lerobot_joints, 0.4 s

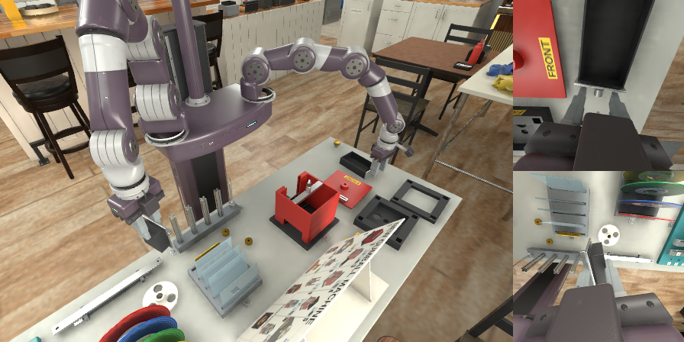R joints 38 -1 40 106 0 35 -54, 304 -378 283, -1 0 -100, 27 -96 0, 26. L joints 36 75 9 62 0 34 137, 461 483 46, 0 0 -100, 12 99 0, 44. Torso joints 772. Base. Camera 764 -455 772, -57 51 -64, 68 73 -2
{"right_j1.pos": 38.0, "right_j2.pos": -0.6, "right_j3.pos": 40.2, "right_j4.pos": 105.7, "right_j5.pos": -0.1, "right_j6.pos": 35.1, "right_j7.pos": -53.8, "right_grip.pos": 27, "left_j1.pos": 36.4, "left_j2.pos": 74.8, "left_j3.pos": 8.8, "left_j4.pos": 62.2, "left_j5.pos": 0.0, "left_j6.pos": 34.0, "left_j7.pos": 136.8, "left_grip.pos": 47, "t1.pos": 771.6, "forward.pos": 0.0, "left.pos": 0.0, "turn_left.pos": 0.0}

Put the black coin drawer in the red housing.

{"right_j1.pos": 38.1, "right_j2.pos": -0.8, "right_j3.pos": 40.1, "right_j4.pos": 105.8, "right_j5.pos": -0.1, "right_j6.pos": 35.2, "right_j7.pos": -53.8, "right_grip.pos": 0, "left_j1.pos": 36.4, "left_j2.pos": 78.6, "left_j3.pos": 8.5, "left_j4.pos": 59.1, "left_j5.pos": 0.0, "left_j6.pos": 33.4, "left_j7.pos": 136.6, "left_grip.pos": 47, "t1.pos": 771.7, "forward.pos": 0.1, "left.pos": -0.1, "turn_left.pos": 0.0}
